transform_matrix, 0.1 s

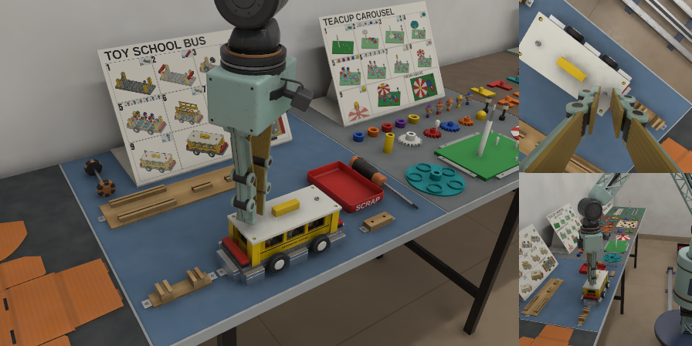R 552 -550 124, 0 0 -100, 86 52 0, 20. Base. Camera 860 -19 579, -44 -72 -54, -86 51 2
matrix: -0.517 0.856 0.003 0.552 0.856 0.517 -0.001 -0.550 -0.003 0.002 -1.000 0.124; gripper: 0.020
base: 0.000 0.000 0.000

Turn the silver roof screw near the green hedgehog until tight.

matrix: -0.516 0.857 0.003 0.552 0.857 0.516 -0.001 -0.550 -0.003 0.002 -1.000 0.118; gripper: 0.015
